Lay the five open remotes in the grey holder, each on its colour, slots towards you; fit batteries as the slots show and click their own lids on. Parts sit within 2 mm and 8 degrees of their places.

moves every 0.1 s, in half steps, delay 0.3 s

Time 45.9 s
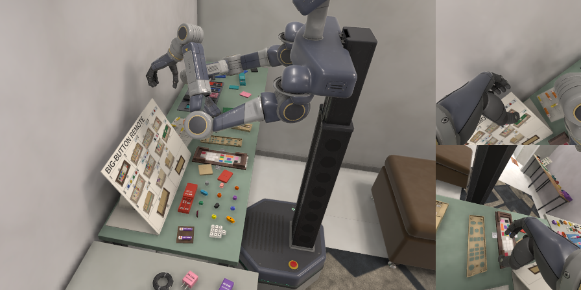C538 R499692524501600501573500432051t515514625i524580625m506580625r490540566l479539560e530654594 L453638515501600501596499472060t515491624i521416626m504416625r488415622l472413609e496641451

L507498505 B510551500
R505502495500496500500 B509544500
B508537501
B506527501
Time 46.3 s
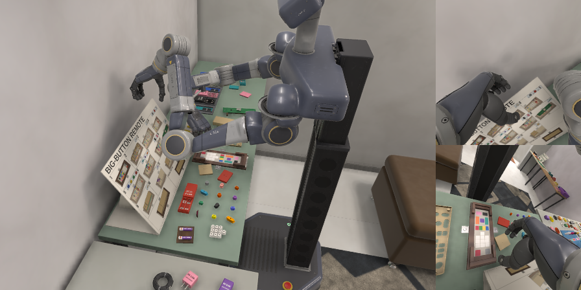C538 R492691501500600500572500431051t515514625i524580625m506580625r490540566l479539560e522654571 L448636492499600501596501471060t515491624i521416626m504416625r488415622l472413609e486641428

B503517500
R514496502500496502500
R516496500
hold
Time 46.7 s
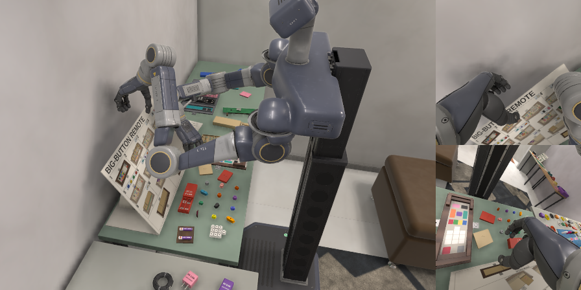C538 R485692485501600501573500431051t515514625i524580625m506580625r490540566l479539560e517654558 L440637476500600501596500472060t515491624i521416626m504416625r488415622l472413609e481641416

R511500496500496502500
R507500493
hold
L508498501
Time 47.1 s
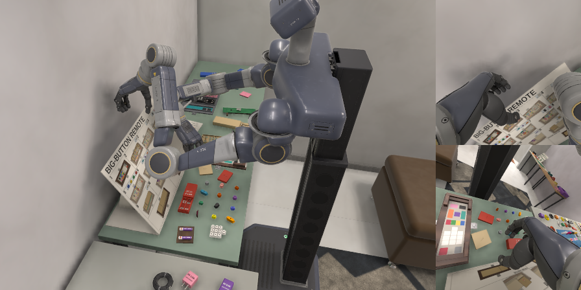C538 R486691486500600500573500432051t515514625i524580625m506580625r490540566l479539560e517654558 L441636478499600500596501471060t515491624i521416626m504416625r488415622l472413609e481641416

hold
hold
hold
L517510482500498500500
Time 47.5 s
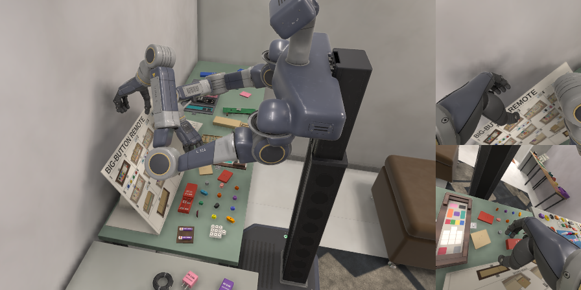C538 R486691485500600501574500432051t515514625i524580625m506580625r490540566l479539560e516654558 L441637477500600501596500472060t515491624i521416626m504416625r488415622l472413609e481641416

L528520466500494500500
L540530450500492500500e511518445
R509500495 L550536437500492500500e515510413
R509506483500492502500 L554542423500492498500e526510399
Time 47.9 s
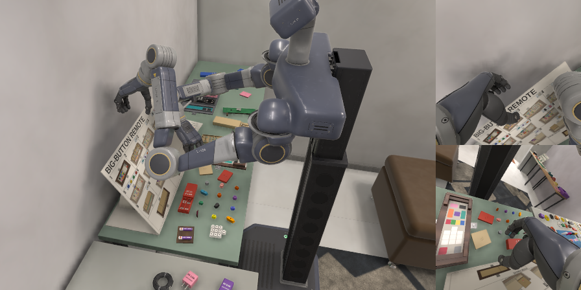C538 R486691486500600501574500432051t515514625i524580625m506580625r490540566l479539560e516654558 L442638474499600500596501473060t515491624i521416626m504416625r488415622l472413609e482644413

R507512469500484502500 L551544417500494498500e537506390
R505518454500478500500 L540546411500500498500e553504383
R505520442500472500500 L531548408500506498500e570510385
R506524432500466502500 L521546404500508498500e581530407
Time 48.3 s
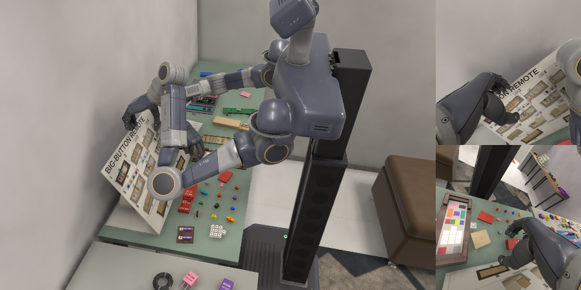C538 R486692484500600500576500435051t515514625i524580625m506580625r490540566l479539560e515654555 L452647459499600500598501479060t515491624i521416626m504416625r488415622l472413609e488646390

R505526428500464502500 L513544401500510498500e585548434
R505528428500462502500 L514542399500510498500e586552453
R507530430500462502500 L520538398500508500500e586548467
R509530441500466502500 L534532400500504500500e582542478
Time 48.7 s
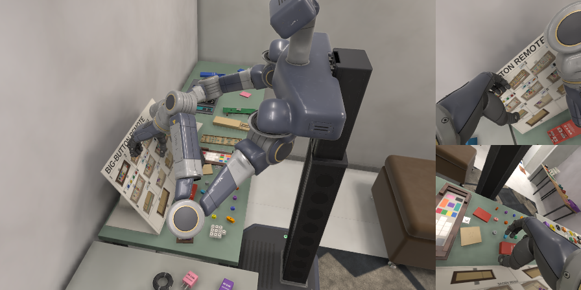C538 R486697470500600500588500453051t515514625i524580625m506580625r490540566l479539560e507652539 L457658438499600500597501475060t515491624i521416626m504416625r488415622l472413609e508652366

R511532453498470502500 L549528406e575536489
R513530470498480502500 L555522418e563528498
R515524484498490502500 L555518430500498500500e550522504
R515514494 L545514446500496500500
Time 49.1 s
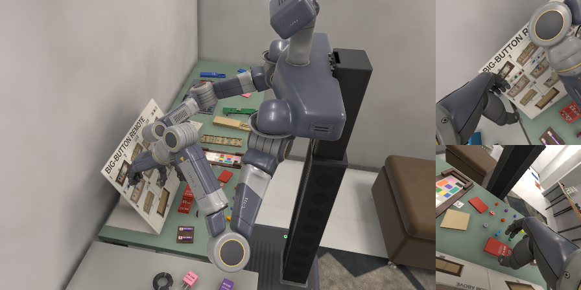C538 R485704456500600500597500477051t515514625i524580625m506580625r490540566l479539560e503650521 L462666416499600500595501470060t515491624i521416626m504416625r488415622l472413609e535664358

L532512462
R514496498 L518506478
L509502491500500498500
hold
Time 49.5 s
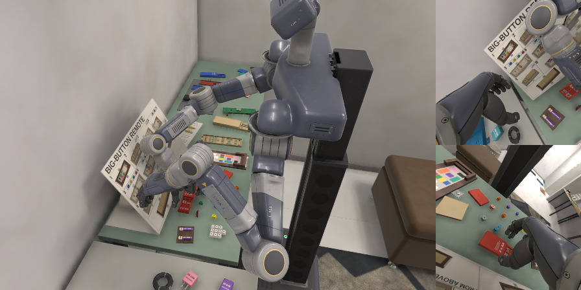C538 R485709453500600500598500481051t515514625i524580625m506580625r490540566l479539560e503650518 L472670402499600500596501472060t515491624i521416626m504416625r488415622l472413609e552671361

hold
R516506499
R518518499
R519520497
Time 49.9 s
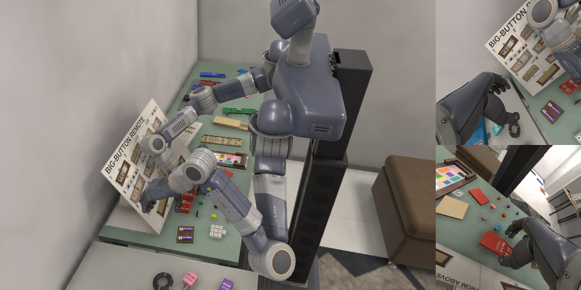C538 R484709453500600500598500481051t515514625i524580625m506580625r490540566l479539560e503650518 L472670401500600500596500472060t515491624i521416626m504416625r488415622l472413609e552671361

R519514497
R519506497
hold
hold
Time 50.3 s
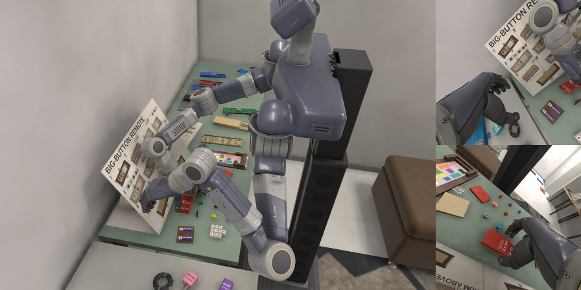C538 R484714454500600500598500481051t515514625i524580625m506580625r490540566l479539560e504652517 L472670401500600500596500472060t515491624i521416626m504416625r488415622l472413609e552671361

Rt500504500i500496500m500496500
Rt500505500i500495500m500495500
R519496495t500505500i500495500m500495500
Rt500505500i500495500m500495500
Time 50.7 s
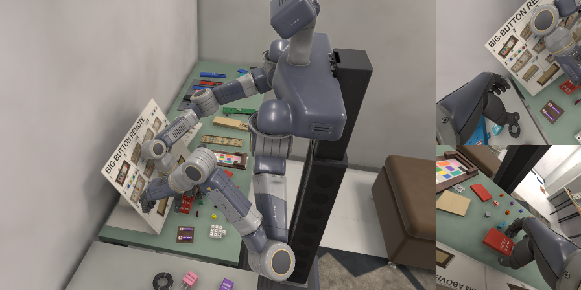C538 R484715454500600500598500481050t515514625i524579625m506579625r490540566l479539560e504653517 L472670401500600500596500472060t515491624i521416626m504416625r488415622l472413609e552671361

Rt500505500i500495500m500495500
Rt500499500i500495500m500498500
Rt500503499i500499499
Rt501511498i499497499m500496498r500501498l500500498
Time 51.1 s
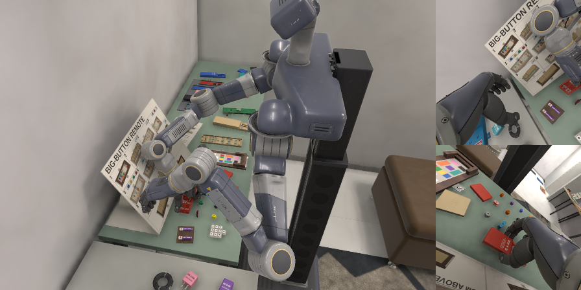C538 R484715454500600500598500481039t515519625i524573626m506573626r490540566l479539560e505653517 L472670401500600500596500472060t515491624i521416626m504416625r488415622l472413609e552671361

Rt502519496i499495499m500493498r500500497l501500497
Rt501518496i499492499m500492497
Rt501517496i499491498m500491497r500500497l501501497
Ri499490498r500500497
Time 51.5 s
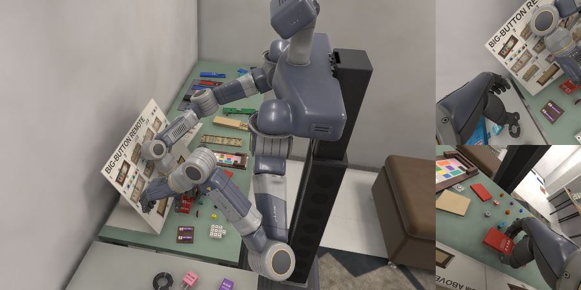C538 R484715454500600500598500481037t515520624i524573625m506573625r490540564l479539558e505653517 L472670401500600500596500472060t515491624i521416626m504416625r488415622l472413609e552671361

R519492493l500500498
Ri499491499r500500497l500500498
hold
Rr500501497l500501498
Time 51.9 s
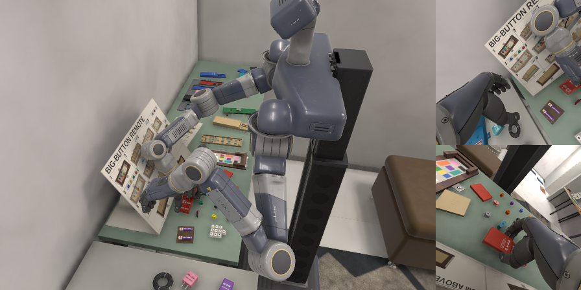C538 R485715453500600500598500481036t515521624i524572625m506572625r490540561l479540555e505653517 L472670401500600500596500472060t515491624i521416626m504416625r488415622l472413609e552671361

hold
hold
Rr499501498l500501498
R516496499
R516496500
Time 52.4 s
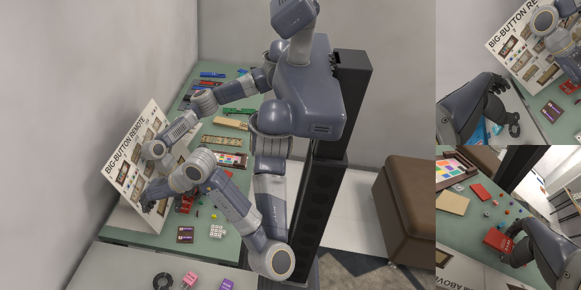C538 R485715453500600500598500481036t515521624i524572626m506572625r490541558l479541552e504653517 L472670401500600500596500472060t515491624i521416626m504416625r488415622l472413609e552671361

Rr500502499
hold
hold
R519492495
R519488497
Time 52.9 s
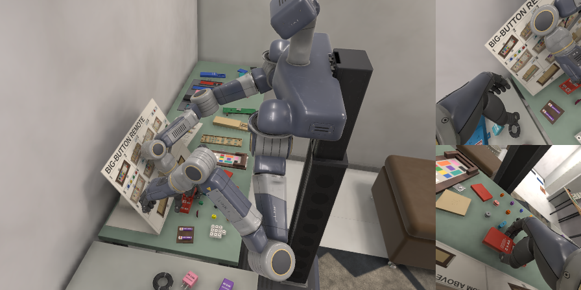C538 R484715454500600500598500481037t515521624i524572626m506572625r490543556l478542551e505653517 L472670401500600500596500472060t515491624i521416626m504416625r488415622l472413609e552671361

R517476497
R516462499
R519446505500498502500
R520438513500504502500e489472508
R522452526498516502500
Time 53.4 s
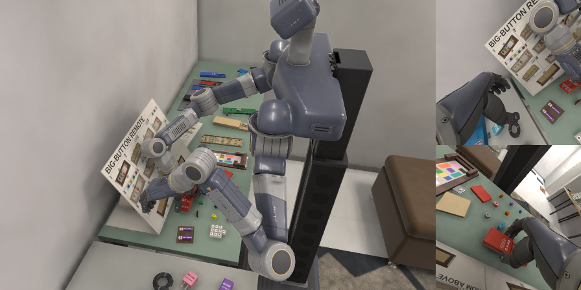C538 R484711454500600500598500481037t515521624i524572626m506572625r490543556l478542551e504652518 L472670401500600500596500472060t515491624i521416626m504416625r488415622l472413609e552671361

R527472537498528502500
R530484543500534500500
R527490547500536500500
R527496551500536500500e523514560
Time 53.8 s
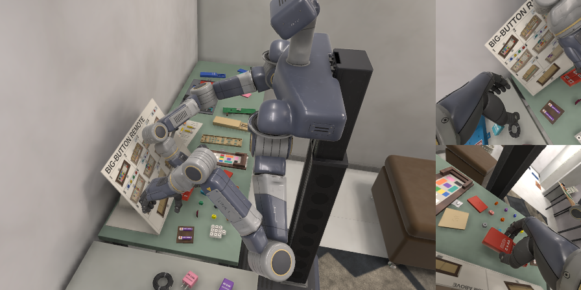C538 R486702460500600500594500466037t515521624i524572626m506572625r490543556l478542551e505651530 L472670401500600500596500472060t515491624i521416626m504416625r488415622l472413609e552671360

R528500555500536500500
R529506561502536500500
R530510567502536500500
R531512572500536500500e555522561
